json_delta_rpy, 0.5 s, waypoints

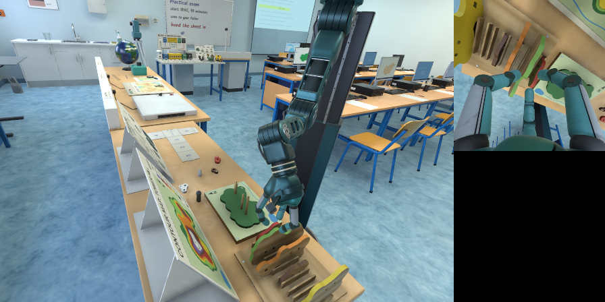R 560 59 950, -1 1 -100, -50 -87 0, 35, tips 0 -26 152, 22 13 152, -22 13 152. Base. Camera 1022 147 1407, -76 -43 -49, -53 85 7

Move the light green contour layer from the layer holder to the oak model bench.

{"arm": {"position": {"x": -0.1, "y": -0.1, "z": -28.7}, "rotation": {"roll": -0.1, "pitch": -0.1, "yaw": 0.1}, "grip": 0.17, "thumb": {"thumb_x": 0.0, "thumb_y": 4.0, "thumb_z": 0.0}, "index": {"index_x": -4.0, "index_y": -2.0, "index_z": 0.0}, "middle": {"middle_x": 4.0, "middle_y": -2.0, "middle_z": 0.0}}}
